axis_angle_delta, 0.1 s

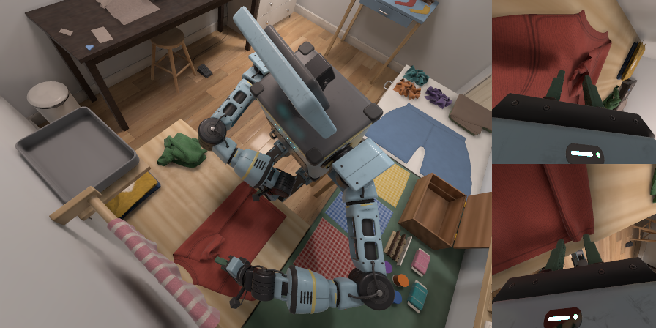R 267 59 812, 12 -40 -91, 24 -87 42, 34. L 546 235 811, 31 -59 -75, 22 -72 66, 35. Base. Camera 608 267 1709, -36 -32 -87, -82 55 14

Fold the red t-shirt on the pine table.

right position: -0.5 1.7 0.9; rotation: 0.96 0.28 0.00 5.3
left position: -0.6 1.9 0.9; rotation: 0.99 0.10 0.05 4.7
base: 0.0 0.0 0.0
